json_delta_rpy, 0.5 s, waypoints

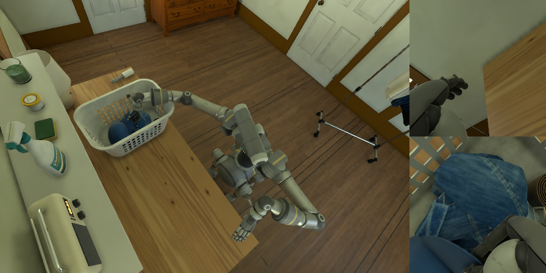R 736 -632 171, 84 11 -53, -53 -6 -85, 0, tips 13 30 105, 17 41 105, 4 39 103, -9 39 100, -23 44 91. L 564 323 270, 16 5 -99, -95 -26 -17, 81, tips 13 31 89, 18 -110 89, 3 -111 90, -11 -111 87, -25 -104 72. Camera 896 205 1347, -39 -33 -86, -80 58 14

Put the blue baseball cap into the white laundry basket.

{"right": {"position": {"x": -5.8, "y": -0.5, "z": 0.4}, "rotation": {"roll": -0.1, "pitch": 0.2, "yaw": 0.0}, "grip": 0.09, "thumb": {"thumb_x": 0.0, "thumb_y": -5.3, "thumb_z": -1.0}, "index": {"index_x": 0.1, "index_y": 7.8, "index_z": 0.0}, "middle": {"middle_x": 0.1, "middle_y": 9.3, "middle_z": 0.5}, "ring": {"ring_x": 0.0, "ring_y": 8.1, "ring_z": 0.7}, "little": {"little_x": -0.5, "little_y": 6.6, "little_z": 0.5}}, "left": {"position": {"x": -0.1, "y": 0.2, "z": 0.0}, "thumb": {"thumb_x": 0.1, "thumb_y": 0.0, "thumb_z": 0.0}, "index": {"index_x": -0.1, "index_y": -0.4, "index_z": -0.2}, "middle": {"middle_x": 0.0, "middle_y": 0.2, "middle_z": 0.6}, "ring": {"ring_x": 0.1, "ring_y": 0.0, "ring_z": -0.1}, "little": {"little_x": -0.5, "little_y": -1.5, "little_z": -2.2}}}
